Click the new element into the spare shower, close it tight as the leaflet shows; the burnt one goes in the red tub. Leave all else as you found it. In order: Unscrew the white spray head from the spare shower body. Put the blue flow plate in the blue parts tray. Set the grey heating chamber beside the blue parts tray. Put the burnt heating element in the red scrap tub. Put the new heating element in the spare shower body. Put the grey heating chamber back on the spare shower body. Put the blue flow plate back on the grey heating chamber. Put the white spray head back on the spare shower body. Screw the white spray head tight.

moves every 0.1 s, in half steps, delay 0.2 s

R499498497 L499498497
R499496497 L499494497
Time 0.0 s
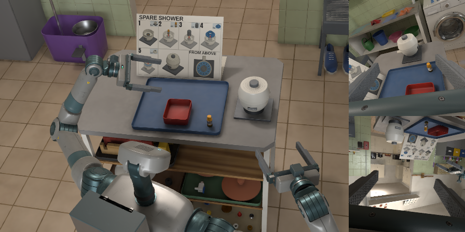C543 R554803526478514596403493479128e592863418 L456811641593535508499526403128e346856619

R499488497e500488500 L499486497e502490501
R498476499e500476500 L498476499e500478500
R498462499e500462500 L498462499e500464500
R498450499e501450498 L498452499e502454501
R499440497e501440498 L499440497e505446504
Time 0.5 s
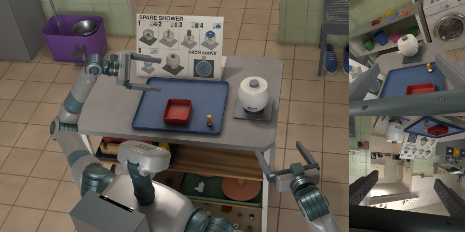C543 R554801526478514596403493479128e592861418 L456809641593535508499526403128e346854619

R499436497e503436499 L499436497e507442505
R499440497e503442499 L498440499e505446504
R498450499e500450500 L498448499e502452501
R498448499e500448500 L498448499e502450501
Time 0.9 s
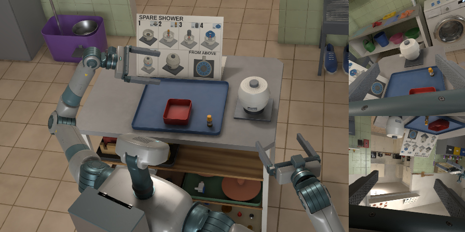C543 R554792526478514596403493479128e592851418 L456800641593535508499526403128e347845619

R499450497e500452500 L499448497e500450500
R497450497e500452500 L499450497e500452500
R497450497e500452500 L499450497e502454501
R498450499e500452500 L498452499e500454500
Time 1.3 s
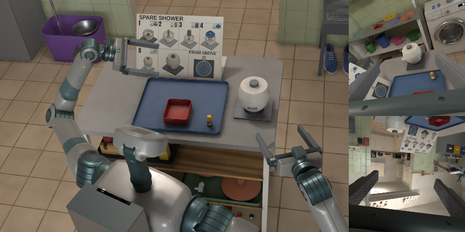C543 R554783526478515596403493479128e593842418 L456790641593535508499526403128e347836620

R498450499e500450500 L498450499e502452501
R499452497e500454500 L498452499e500454500
R499454497e498456499 L499452497e500456500
R499450497e500452500 L499450497e500454500
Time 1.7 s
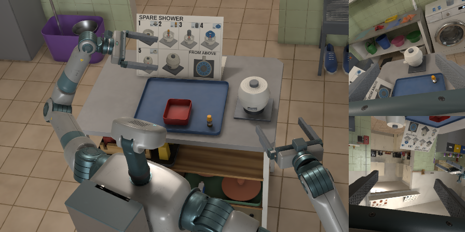C543 R554774526478514596403493479128e593833418 L456782641593535508499526403128e347827619

R498450499e500452500 L499450497e500454500
R498448499e500448500 L496448498e502450501
R499448497e500450500 L496448498e502450501
R499448497e500450500 L498448499e502450501
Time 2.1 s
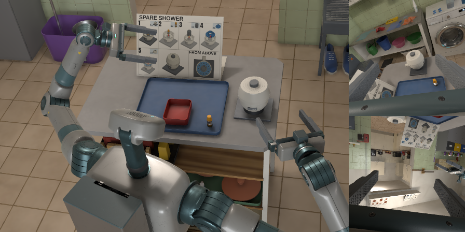C543 R554765526478514596403493479128e593825418 L456774641593535508499526403128e347819619

R499452497e500454500 L499452497e500454500
R499460497e497462501 L499460497e499460497
R497472497e497476503 L499472497e497470497
hold
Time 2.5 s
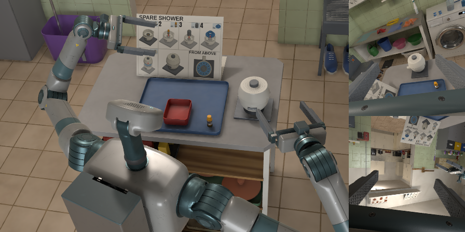C543 R554757526478515596403493479128e593816418 L456765641593535508499526403128e347810619

R498494499
hold
hold
hold
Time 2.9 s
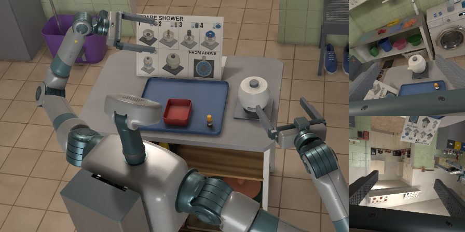C543 R554754526478514596403493479128e592814419 L456762641593535508499526403128e346806619

hold
B504501504
B515504515
B529509527
B536511533
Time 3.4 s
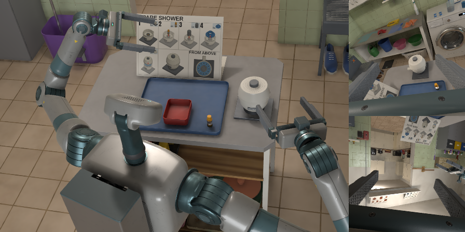C543 R554753526477514596403493478128e593813420 L455761641593535509499526403128e346806619

B532510530
L496498500 B520506519
hold
hold
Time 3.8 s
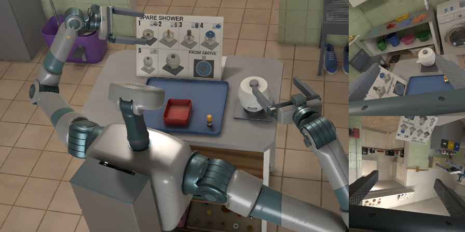C543 R553754552469515594405492470128e600813447 L445763658592536516507525404128e337806624

hold
hold
R502502512
hold
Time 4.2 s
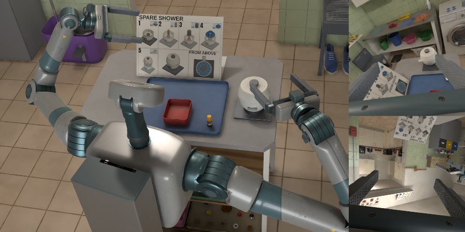C543 R552753551468514594405493469128e601813450 L442760656592535518509527404128e335806624

hold
hold
hold
hold
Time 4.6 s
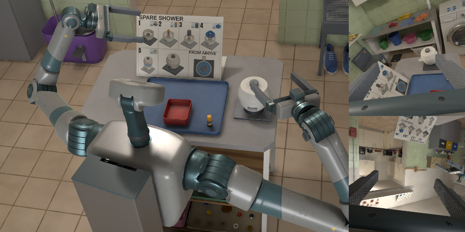C543 R553753553468515594405493469128e601813450 L443762658592535517508526404128e336806624

hold
hold
R508516508500500500460 L506514500497494503460
R519538521500500500460 L518532503491486507460
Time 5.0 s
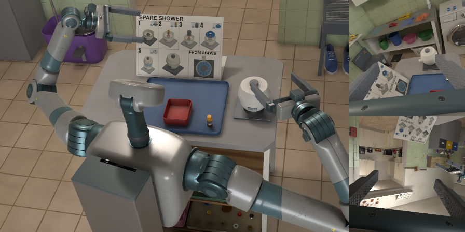C543 R553753553468514594405493469128e601813450 L443761658592535518508526404128e336806624

R534566538500500500460 L532556507487478512460
R545584549500500500474 L541572510483472515483
R551594555 L545582512481468516500
R552598558 L545584512478466517500
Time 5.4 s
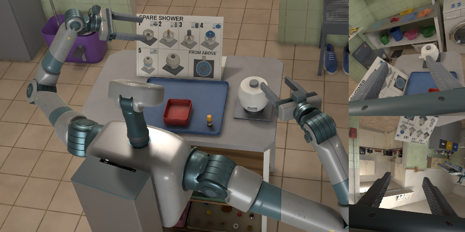C543 R555759556468515594405493469067e600819451 L445766659589540522514522403086e336806625

R552600558 L544584509478464517500
R552600558 L544586509480464518500
R551600560498502499500e468558509 L544588509480464518500
R548600563496504500500e477544510 L544586509480466518500
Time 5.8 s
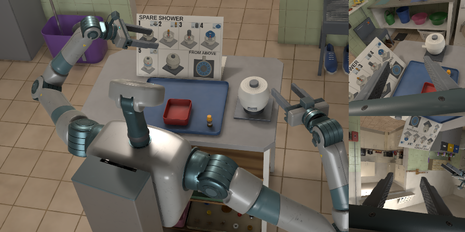C543 R565776567468514594405493468062e594835454 L454781661579552533532512406078e341806628

R543598570492506499500e489524515 L544586509477466519500
R535596577487508501500 L542586509477464519500
R526590589480512501500 L543586507477464519500
R515584595473514502500 L543586507480464518500
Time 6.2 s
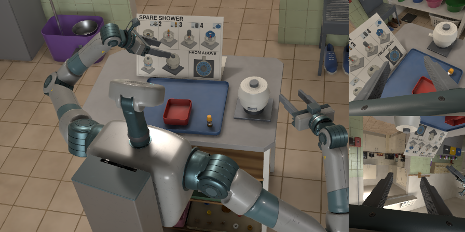C543 R574794579469516594405492470062e589844456 L462797663564564541551504414078e353808633

R502570596467518502500e547454569 L541584506480466518500
R492558594463520500500e545458601 L541584506480466518500e585508520
R482544590461522501500e532478632 L539580505480468518500e577494519
R476534585461522501500e521484654 L537578504481468516500e569484516
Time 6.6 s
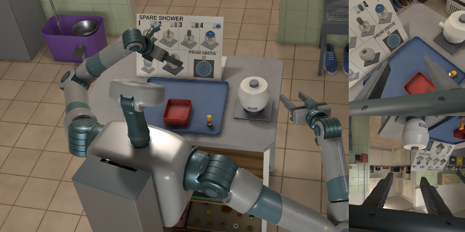C543 R577810595475529592403487478062e594840464 L470813665547577544568500427078e369810638

R469524580461524501500 L532564502484474513500e553478513
R465516574461524501500 L523550501487478510500e544484509
R462508571461522501500 L513528501493488506500
R461506568461522501500
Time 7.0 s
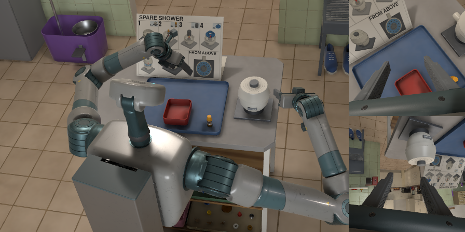C543 R574819611486551585402482494062e599836489 L477827666531586541581499441078e381808641

R457504567461522501500
R454502565461522501500
R454502563461522501500e467430644
R454502563460520503500e469410628 L499498497500500500500
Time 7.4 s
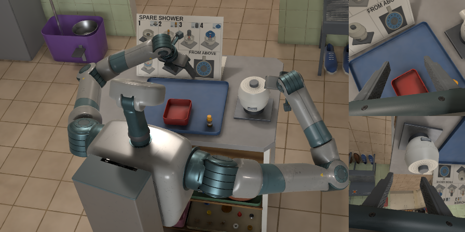C543 R567821624495570572402482511062e596829518 L479831666526588540584500446078e384807642

R457502562460520503500e471396613
R458502560461520501500e461390610
R457502558461520501500e454392602
R457500556465520501500e449394592
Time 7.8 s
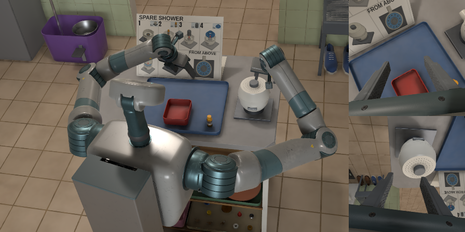C543 R559822636502585552405485528062e591815541 L479831666526588540584500446078e385807642

R464498546471518501500e452408573
R473498534478514502500e457430556
R485496520487508501500e470458535
Re484482517
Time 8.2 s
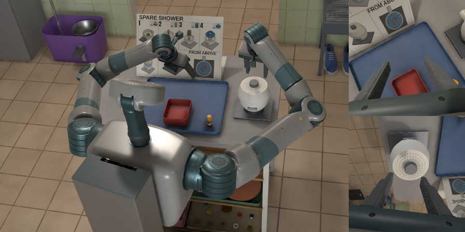C543 R552823646507595531410493542062e583796558 L479831667526588540584500446078e385807642

R498498499
hold
hold
hold
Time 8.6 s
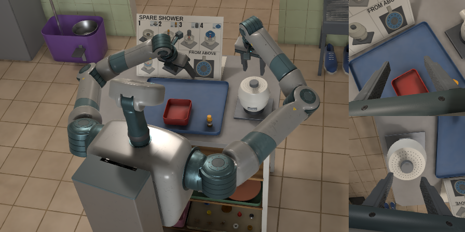C543 R550822649507597524411495546062e579791562 L479831667526588540584500446078e385807642

hold
L499496497
R500496496
hold
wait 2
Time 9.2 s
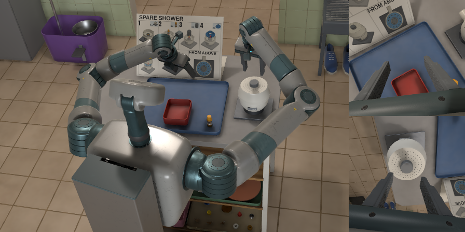C543 R550822649507597525411495545062e579791562 L479831666526588540584500446078e385807642

R498510499495504502500e492490510 L499498497
R499524502487510505500e486476514 Le500500500
R500540504477518510500e477466525
R500550504471524512500e464476535
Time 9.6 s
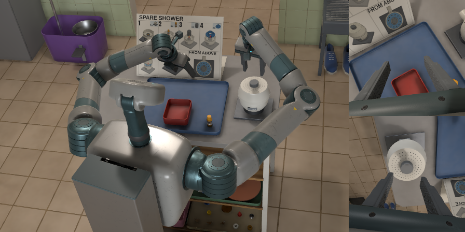C543 R550823649507597523412495547062e579790562 L479831666526588540584500446078e385807642

R500558504471526512500e455498542
R498562504474522511500e457506536
R500562500482514506500e474504522
R501552498
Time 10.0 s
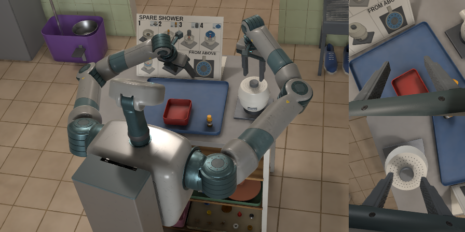C543 R550833650502600505419498559062e574786567 L479831666526588540584500446078e384807642

R501530498
hold
R499502497
hold
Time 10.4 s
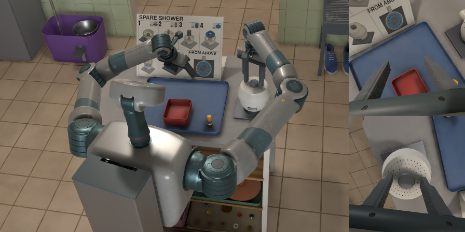C543 R550841651500600500422500562062e572787569 L479831666526588540584500446078e385807642

hold
R501498498500500500460
R499498497500500500460
R499498497500500500460
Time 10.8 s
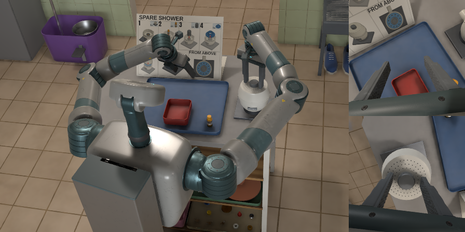C543 R550842651500600500422500562057e572788569 L479831666526588540584500446078e385807642

hold
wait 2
R499498497502486501500
R499498497502470501500
R499498497502446501500
